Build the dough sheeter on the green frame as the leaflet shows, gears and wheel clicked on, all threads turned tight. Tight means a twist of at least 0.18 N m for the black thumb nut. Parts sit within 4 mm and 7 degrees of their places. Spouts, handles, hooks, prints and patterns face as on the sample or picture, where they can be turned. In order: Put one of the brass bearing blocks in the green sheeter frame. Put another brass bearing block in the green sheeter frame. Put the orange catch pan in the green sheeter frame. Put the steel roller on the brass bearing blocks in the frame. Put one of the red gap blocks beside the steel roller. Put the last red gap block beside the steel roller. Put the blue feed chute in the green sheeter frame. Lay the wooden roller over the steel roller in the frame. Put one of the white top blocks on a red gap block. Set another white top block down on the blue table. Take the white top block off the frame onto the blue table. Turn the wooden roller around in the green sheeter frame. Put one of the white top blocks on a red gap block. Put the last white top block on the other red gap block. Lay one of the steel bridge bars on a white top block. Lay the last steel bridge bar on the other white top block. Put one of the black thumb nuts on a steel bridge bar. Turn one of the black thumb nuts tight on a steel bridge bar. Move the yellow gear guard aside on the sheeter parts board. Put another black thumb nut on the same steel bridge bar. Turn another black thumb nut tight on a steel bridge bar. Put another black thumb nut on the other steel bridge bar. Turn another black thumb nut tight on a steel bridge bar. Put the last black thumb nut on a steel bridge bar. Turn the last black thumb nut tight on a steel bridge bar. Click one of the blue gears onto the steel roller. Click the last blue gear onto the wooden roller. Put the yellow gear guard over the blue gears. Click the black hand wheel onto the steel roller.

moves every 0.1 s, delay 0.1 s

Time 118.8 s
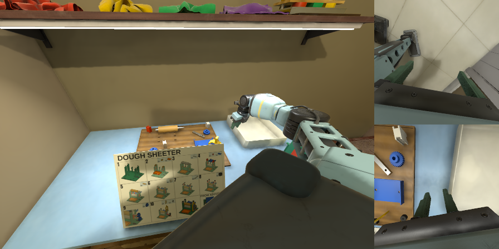C536 R580628419491598519590500543031e600561331 L436760181501600500417501444110e445629167

R499500500 B529514575
B529514577
B529514577
B529514574
B527513569
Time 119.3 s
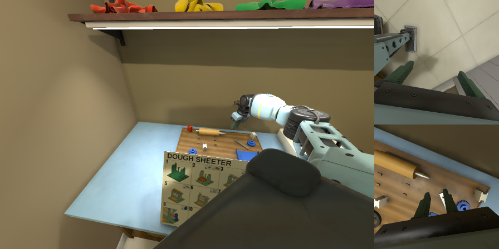C536 R580628419491598518590500543031e601561330 L436760181501600500417501444110e445629167

B525511563
B522509556
B518508548
B514506538
B510504526
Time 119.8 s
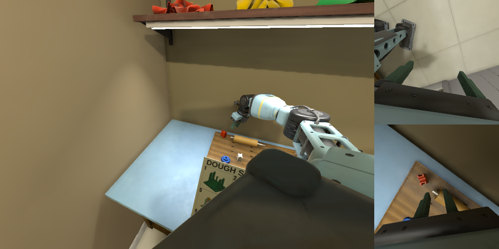C536 R580628419491598518590500543031e599561332 L437760180501600500417501444110e445629166

B506503515
hold
hold
hold
hold
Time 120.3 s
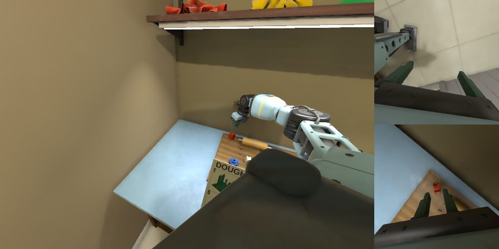C536 R580628419491598519590500543031e596561334 L436760181501600500417501444110e445629166

hold
hold
hold
hold
R499506500
R497512500
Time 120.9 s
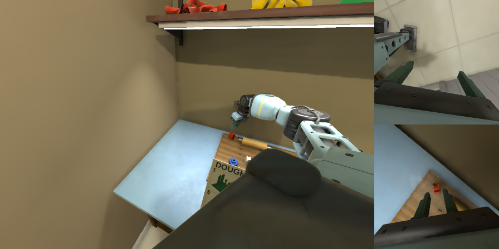C536 R580628419491598519590500543031e596561334 L436760181501600500417501444110e445629166

R497513500
R499510500
R501508500
R500505500
R500502500
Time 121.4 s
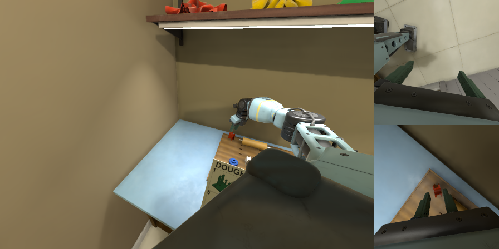C536 R580634419491598518590500543031e595564334 L436760181501600500417501444110e445629166

R500501500
hold
hold
R500507501
R500514501
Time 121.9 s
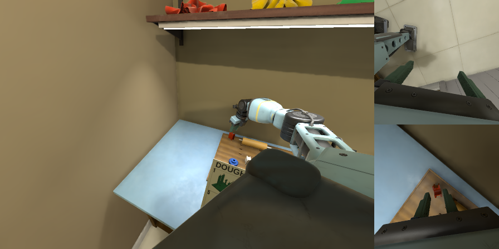C536 R580635419491598519590500543031e594564334 L436760181501600500417501444110e445629166

R500518500
R500517500501500500500
R500513500
R500508500
R500504500
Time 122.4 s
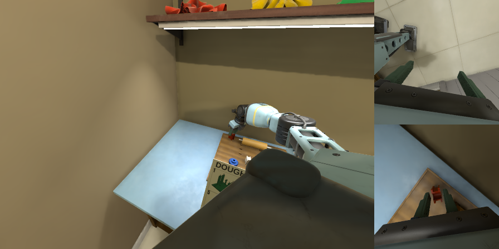C536 R580643419491598519590500543031e591568335 L436760181501600500417501444110e445629166

hold
hold
R501500500500500499483
hold
hold
